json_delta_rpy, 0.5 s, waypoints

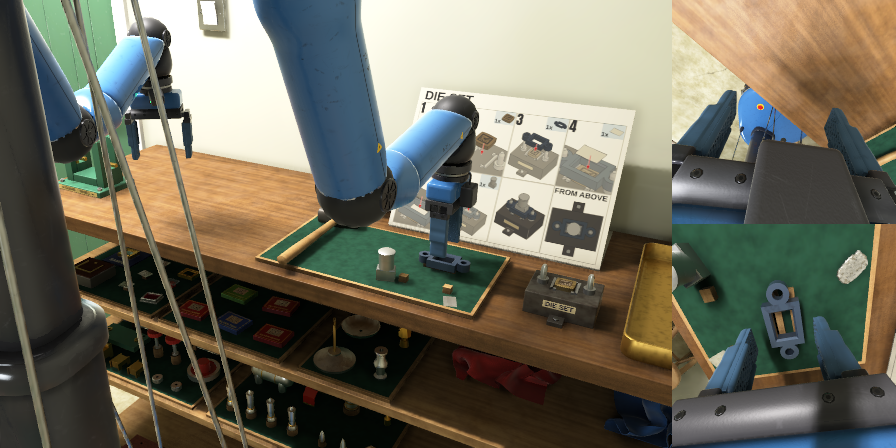R 515 -317 64, -1 -1 -100, 98 -17 0, 58. L 550 271 160, 0 0 -100, 42 -91 0, 94. Base. Camera -490 -455 549, 86 29 -41, 32 -95 0

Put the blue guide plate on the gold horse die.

{"right": {"position": {"x": -0.3, "y": -1.3, "z": -22.4}, "rotation": {"roll": 0.2, "pitch": -0.1, "yaw": 0.0}}, "left": {"position": {"x": -0.2, "y": -0.2, "z": 0.1}}, "base": {"forward": 0.1, "left": 0.1, "turn_left": 0.0}}
